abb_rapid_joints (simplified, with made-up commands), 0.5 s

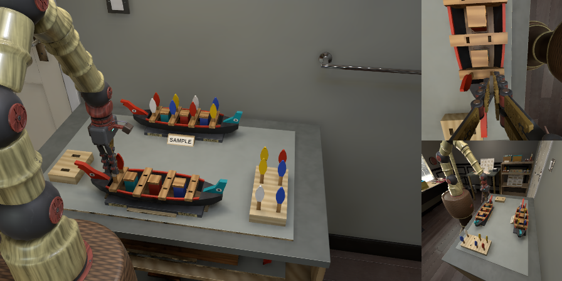R joints -3 -1 41 109 0 31 -85, 449 25 160, -1 0 -100, -100 3 1, 6. Torso joints 318. Base. Camera -439 -461 966, 79 14 -59, 16 -99 -1
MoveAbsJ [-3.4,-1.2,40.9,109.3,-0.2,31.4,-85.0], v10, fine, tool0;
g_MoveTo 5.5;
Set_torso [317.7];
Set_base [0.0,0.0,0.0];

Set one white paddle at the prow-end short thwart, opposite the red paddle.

MoveAbsJ [-3.3,-0.1,41.7,109.0,0.3,29.8,-85.5], v30, fine, tool0;
g_MoveTo 0.0;
